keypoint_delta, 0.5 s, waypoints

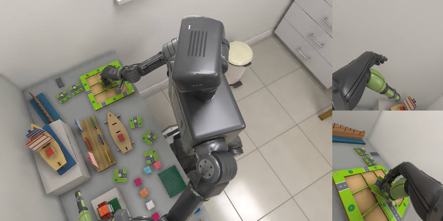R -314 1053 600, -33 94 9, -85 -34 40, 8, tips 15 34 124, 24 56 125, 6 59 125, -10 42 59, -22 40 53. L -271 625 -25, -76 28 59, 65 26 71, 96, tips 15 12 123, 21 -106 124, 4 -106 125, -13 -107 122, -28 -104 102. Base. Camera 1136, 0 93 38, 100 0 0

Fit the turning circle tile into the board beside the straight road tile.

R496512564498496525519501530t500505499i500498499m500498499r500500500l500501499 L500500500500500500501500500
